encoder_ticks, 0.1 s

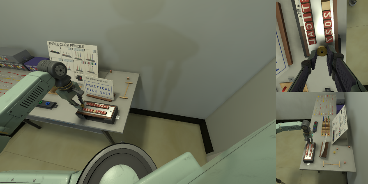R joints -73 93 81 110 85 97 95, 670 148 867, 0 1 -100, -74 67 0, 23. Torso joints 621. Base. Camera 228 -32 1348, 61 -27 -75, -41 -91 0
1216,3106,2971,3295,3010,3156,3127,23,621,0,0,2048

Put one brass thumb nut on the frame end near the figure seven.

1219,3101,2971,3295,3014,3157,3233,0,621,0,0,2048
